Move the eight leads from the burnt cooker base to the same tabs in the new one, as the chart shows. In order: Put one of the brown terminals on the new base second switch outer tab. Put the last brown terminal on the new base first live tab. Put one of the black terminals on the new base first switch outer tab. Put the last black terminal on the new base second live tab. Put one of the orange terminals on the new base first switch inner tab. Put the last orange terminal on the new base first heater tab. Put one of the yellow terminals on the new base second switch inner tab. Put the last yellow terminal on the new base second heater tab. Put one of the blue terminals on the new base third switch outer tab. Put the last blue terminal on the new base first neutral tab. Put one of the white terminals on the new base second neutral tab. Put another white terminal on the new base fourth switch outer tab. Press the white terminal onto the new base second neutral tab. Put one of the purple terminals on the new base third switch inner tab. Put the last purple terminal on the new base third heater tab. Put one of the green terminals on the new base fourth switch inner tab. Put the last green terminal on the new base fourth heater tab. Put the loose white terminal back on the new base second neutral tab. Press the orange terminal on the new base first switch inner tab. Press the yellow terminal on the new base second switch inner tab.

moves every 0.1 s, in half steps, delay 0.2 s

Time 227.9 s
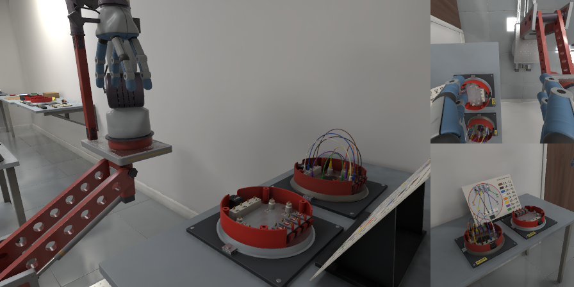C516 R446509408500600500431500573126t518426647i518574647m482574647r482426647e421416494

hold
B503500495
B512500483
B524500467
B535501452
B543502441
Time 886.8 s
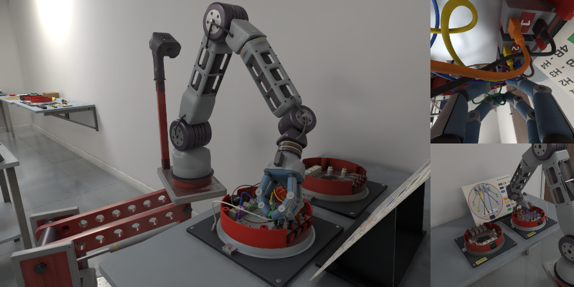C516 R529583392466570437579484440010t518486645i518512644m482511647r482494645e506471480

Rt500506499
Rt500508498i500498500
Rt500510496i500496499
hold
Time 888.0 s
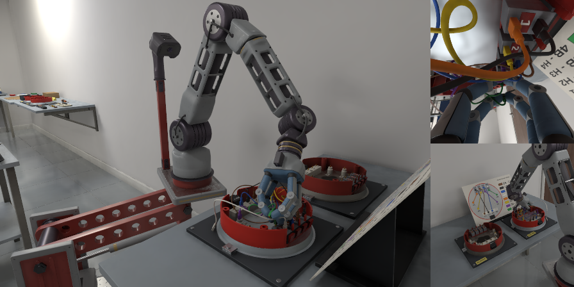C516 R529583392466570437579484440002t519489647i518507646m482511647r482494645e506471480

Rt500531481i500461471m500457469r500539471
Rt500533478i500457466m500454464r500542466
Rt500536474i500455461m500452458r500545461
Rt500537473i500453458m500450455r500546459
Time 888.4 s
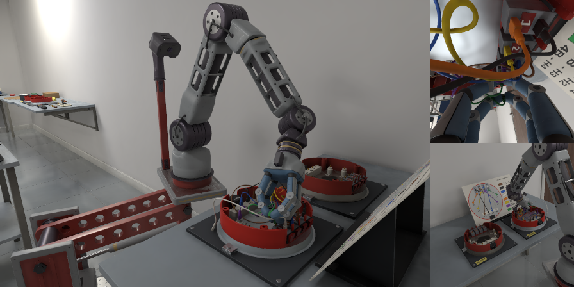C516 R529583392466570437579485440000t518491646i518506645m482509647r482494645e506471480

hold
hold
hold
R503500495508516509500
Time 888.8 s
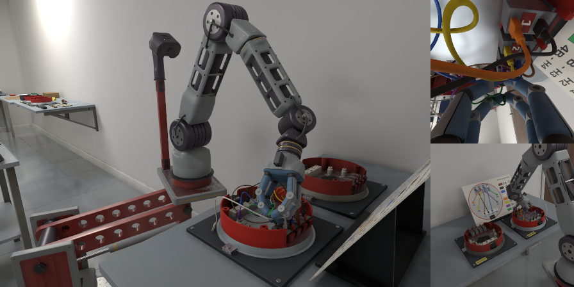C516 R529583392466570437579485440000t518492646i518506645m482509647r482495645e506471480

R505502495515528516500
R506504497512520510500
R502504498505508503500
R500506498
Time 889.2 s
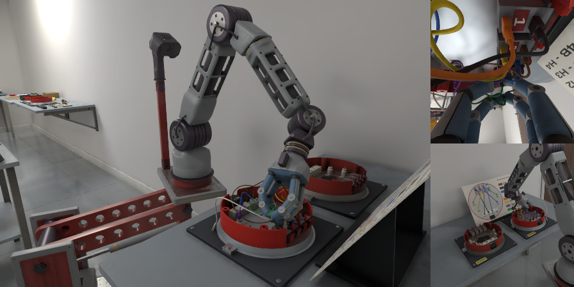C516 R529583392454571446572494431000t518492646i518506645m482509647r482495645e511475476

R500508498
R500508498
hold
hold
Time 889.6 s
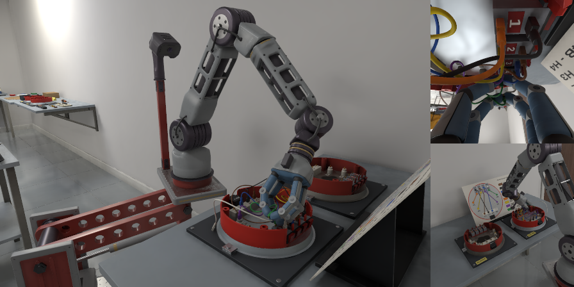C516 R529584391453571448571495429000t517492646i518506645m482509647r482495645e511475475

hold
hold
hold
hold
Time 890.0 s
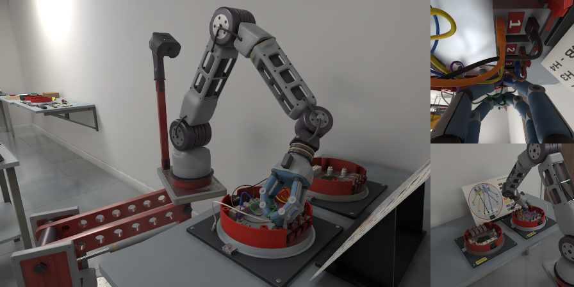C516 R529584391453571448571495429000t517492646i518506645m482509647r482495645e511475475

hold
R498510498498498498500
R498512498t501539469i500451452m500448449r500548453
Rm500447448r500549452
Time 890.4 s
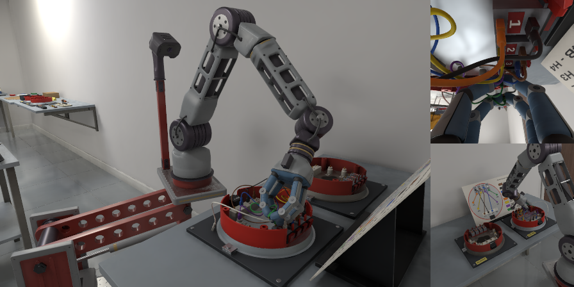C516 R529584391453571448571495430000t517492646i518506645m482509647r482495645e511475476

Ri500450451
hold
hold
R498516498
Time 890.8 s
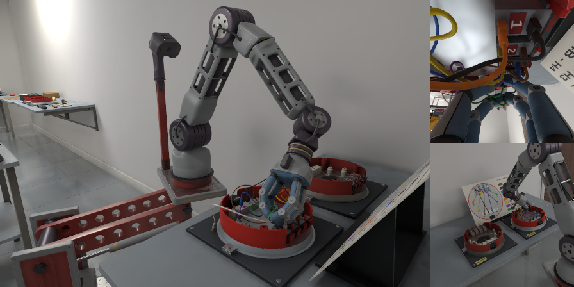C516 R529584391454571447571494430000t517492645i518506645m482510647r482495645e511475476

R498522498
R498524498
R495528497
R495528497
